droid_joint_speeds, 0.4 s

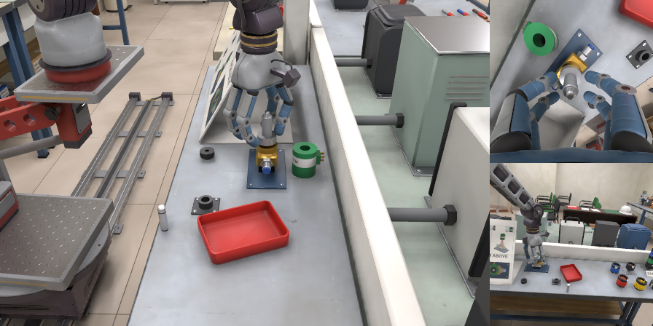R joints 33 38 97 0 45 100, 792 -317 76, 1 -1 -100, -68 -73 0, 41, tips 18 -29 147, 18 28 147, -18 28 147, -18 -28 147. Torso joints 370. Base. Camera 866 -1019 463, -12 83 -54, 99 13 -2

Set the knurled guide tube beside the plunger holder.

[-0.04, 0.03, -0.05, -0.01, 0.02, 1.73, 0.67, 0.000, 0.000, 0.000, 0.000, 0.000, 0.000, 0.000, 0.000, 0.000, 0.000, 0.000, 0.000, 0.000, 0.000, 0.000, 0.000]
